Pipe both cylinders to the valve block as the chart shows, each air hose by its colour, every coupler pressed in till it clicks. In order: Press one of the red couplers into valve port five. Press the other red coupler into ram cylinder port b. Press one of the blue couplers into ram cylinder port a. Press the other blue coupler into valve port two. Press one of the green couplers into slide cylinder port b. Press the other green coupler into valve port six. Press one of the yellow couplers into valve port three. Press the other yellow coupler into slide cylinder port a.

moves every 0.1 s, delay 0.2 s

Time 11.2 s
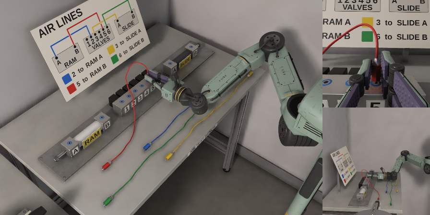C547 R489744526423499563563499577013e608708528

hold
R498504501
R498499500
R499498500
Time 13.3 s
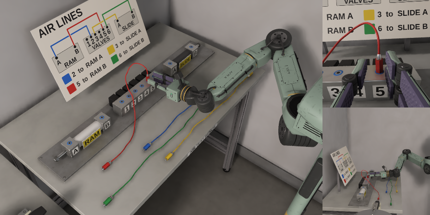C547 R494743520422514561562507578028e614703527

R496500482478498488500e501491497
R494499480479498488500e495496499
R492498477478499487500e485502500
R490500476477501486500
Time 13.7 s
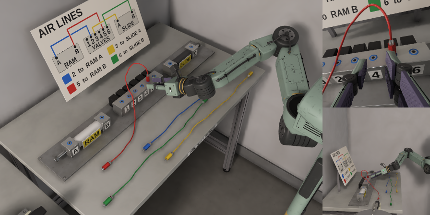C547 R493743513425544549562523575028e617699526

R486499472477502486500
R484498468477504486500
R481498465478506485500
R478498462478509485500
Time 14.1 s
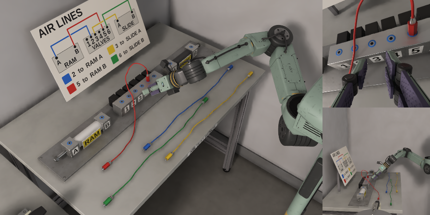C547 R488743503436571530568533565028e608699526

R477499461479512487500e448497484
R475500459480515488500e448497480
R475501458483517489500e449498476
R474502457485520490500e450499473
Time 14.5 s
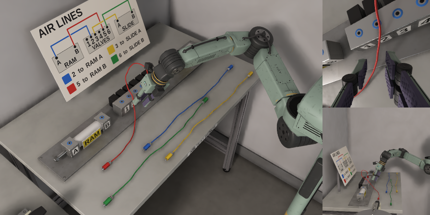C547 R479742488455589511582536544028e588698521

R475503457487522491500e454499471
R475505457489523492500e457499469
R477507457491524492500e460500467
R478508458493525492500e462501464
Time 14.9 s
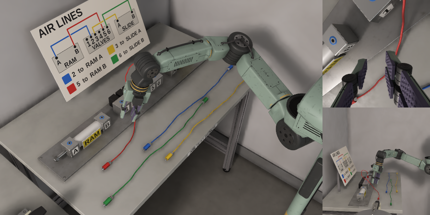C547 R469743470471596500595529512028e567697510

R481509459495526492500e466502463
R483511459496526492500e468503461
R485512460498525492500e468504458
R487514459499525490500e469507453
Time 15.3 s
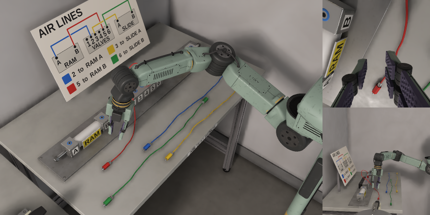C547 R460746452482598498595516474028e550697495

R490513465500521491500
R493512473500516493500
R496507484500510495500
R499503493
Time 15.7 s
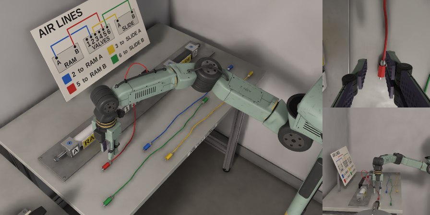C547 R454751436496600500581503442028e537700476

hold
hold
hold
hold
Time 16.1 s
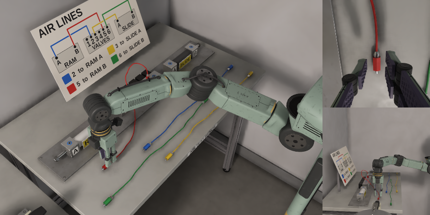C547 R453753431500600500576499435028e534702470

R500510500
R501520500500499500500
R501521501500498500500
R500512500500499501472
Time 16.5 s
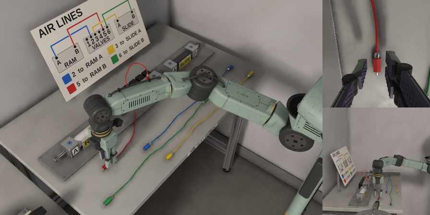C547 R453756431500600500576500435028e534703471

R500505500
hold
hold
R500500500
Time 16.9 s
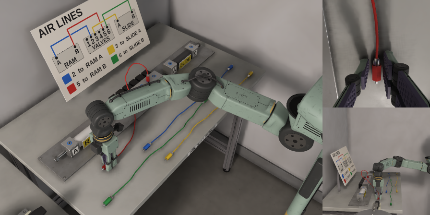C547 R453761431500600500577500436018e534706473

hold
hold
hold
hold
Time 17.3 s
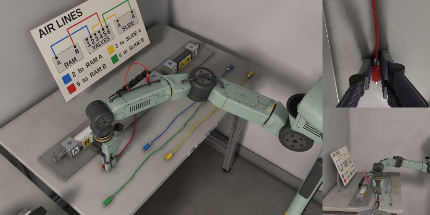C547 R453761432500600500577500436013e534706473

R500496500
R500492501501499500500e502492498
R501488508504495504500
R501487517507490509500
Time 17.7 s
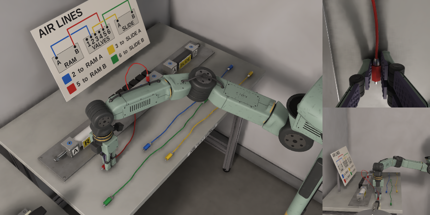C547 R453760432500600500577500436013e534706473

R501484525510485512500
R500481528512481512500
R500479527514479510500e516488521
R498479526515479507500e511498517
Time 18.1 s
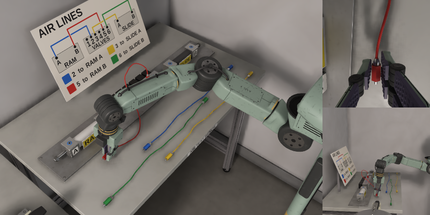C547 R454754439485598510585518451015e539699479

R497479525517480506500e508500513
R496481523518481504500e507495508
R495481522520482504500e506495506
R495482521521483503500e504498505
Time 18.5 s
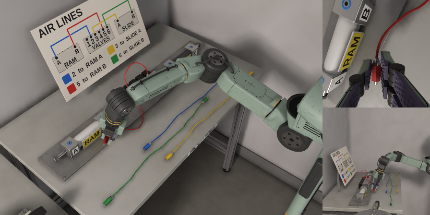C547 R453745450470592525592534484014e544697486

R494484519522484503500e503502505
R494485517523485503500e503499504
R494487515523486504500e504497504
R494489514524487505500e504501506
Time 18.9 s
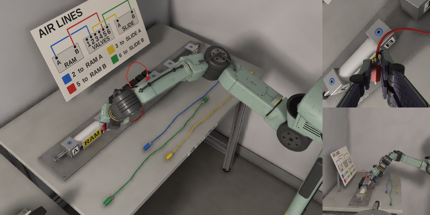C547 R451738458458580542591538518013e546695489

R494492514524488505500e503504506
R494494513524489506500e503508508
R494495511524489507500e504504508
R495498511525489507500e504506509
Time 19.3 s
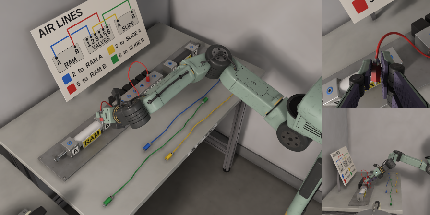C547 R448733465444559558582532547013e548696491

R496501512524491508500e504509510
R497505511524492508500
R497508511525492508500
R499510511524493507500
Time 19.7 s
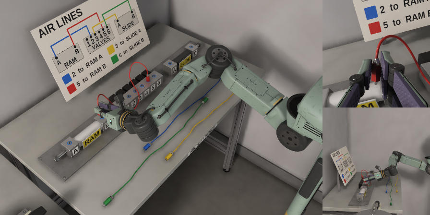C547 R446733469430531565571520567013e549699495

R500512510519495506500
R501511507513497504500
R501507504508499502500
R501502501503500500500
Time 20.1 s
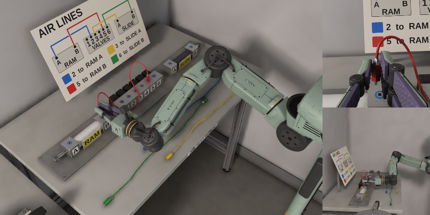C547 R446737473423504563564503577013e550700496

hold
hold
R500506500
R500512501
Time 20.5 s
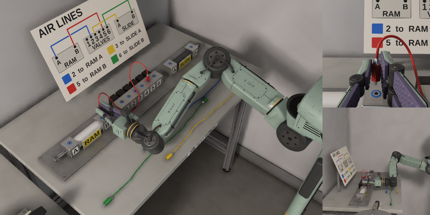C547 R446738474423500563563500577013e549701496

R500514501
R501511500
R501510499
R500510500
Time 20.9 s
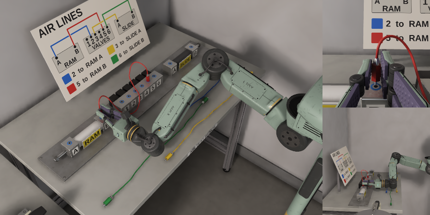C547 R446743474423500563563500577013e549703496

R500512500
R500515500
hold
hold
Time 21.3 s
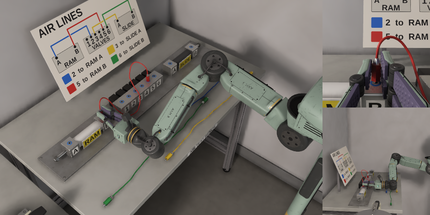C547 R446744474423498563563500577013e548705496

R499507500
R499502500
R499501500
R500501500
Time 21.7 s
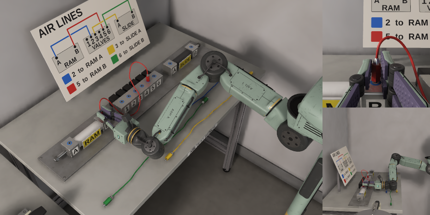C547 R446744474423498564564500577013e547705496

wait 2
R500501499
R500502499
R501503498
R501505498e499499498
R501509498
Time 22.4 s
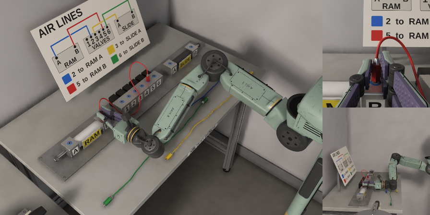C547 R446744474423500563563500577013e548705496

R501513498
R501513499
R500512499
R500504500
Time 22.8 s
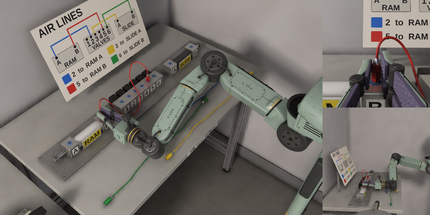C547 R446744474423497564564500577013e547705495

R500499500
R500498500
hold
R500498499
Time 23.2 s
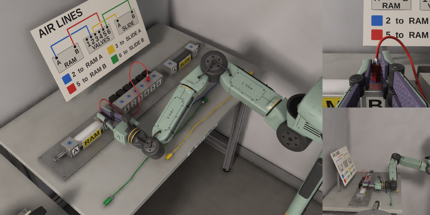C547 R446745474423499563563500577013e548705495

hold
R500498499500500501515
hold
hold
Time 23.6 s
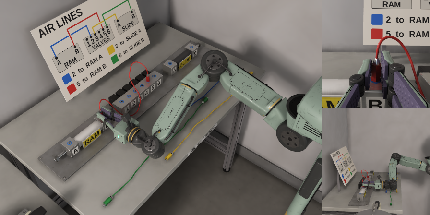C547 R446745474423500563563500577014e548704496

hold
R502500500
R509497494
R516494488499500500500
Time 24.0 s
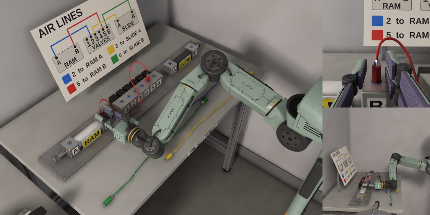C547 R446744474423500563563500577028e548704495

R519489488491500498500
R519485493483501497500
R519484496478502496500e518490516
R517487496475503494500e517493515
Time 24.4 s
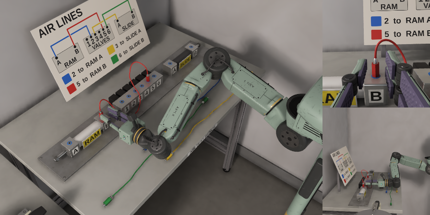C547 R453741470423506563563506577028e550702497

R514490496474505492500
R512492496475507492500
R510495496476508492500
R509497496476508492500
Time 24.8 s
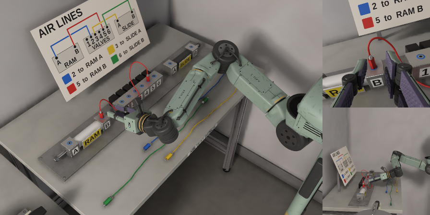C547 R460736468428535560569526568028e556700503

R509500496475509492500
R509502495476511492500
R509504494477512492500
R510506493478513493500e495509498
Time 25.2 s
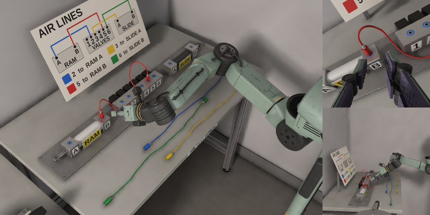C547 R464735466441563550580538547028e557704505

R511508494479515494500e499497498
R512509493480516494500e500496499
R514511493481517493500e501493499
R515513492481518493500e502495500
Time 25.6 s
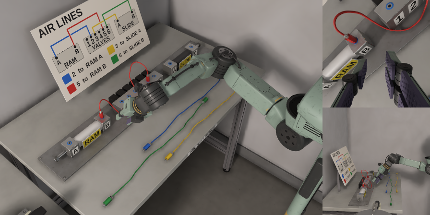C547 R468737463457582537590540516028e556707505

R517514491483520493500e503493500
R519515490484521492500e502497501
R520516490485521491500e501505503
R521516491485521491500e502506504
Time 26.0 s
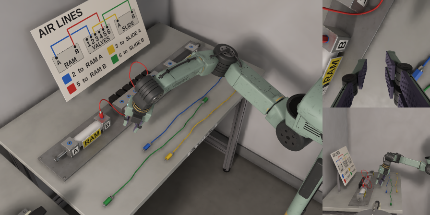C547 R475743460474593524593531481028e556705505

R524517490486521490500e506500505
R524516489487520489500e506503506
R520513490489516491500
R514510494492511493500
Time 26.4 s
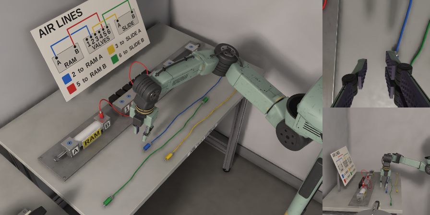C547 R484750455491599509585512449028e558706506

R507505497496506496500
hold
hold
R500500500
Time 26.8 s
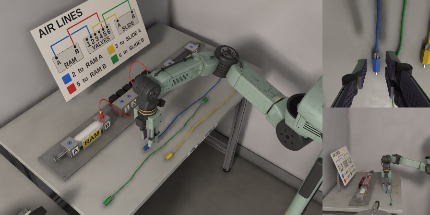C547 R489753453500600500577500437028e559709508

R500502500
R500511500
R500520500500499501500
R500519500
R500512500500500500472
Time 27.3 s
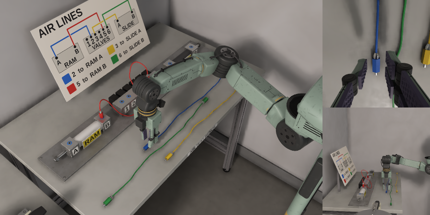C547 R489755453500600500578500437028e559710508

R500506500
hold
hold
hold
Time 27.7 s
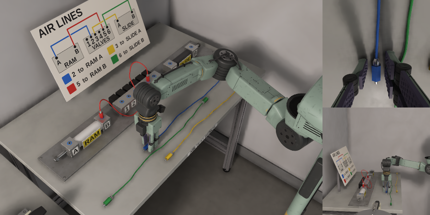C547 R489761453500600500578500437024e559713509

hold
hold
hold
R500499500
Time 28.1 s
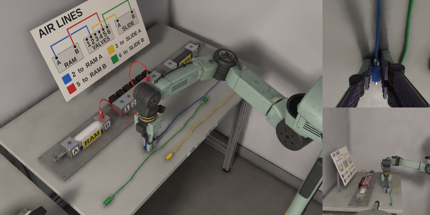C547 R489761453500600500578500437014e559714509

R500496500
R498492499501499501500e500491498
R489488497506495504500
R478485494511490507500
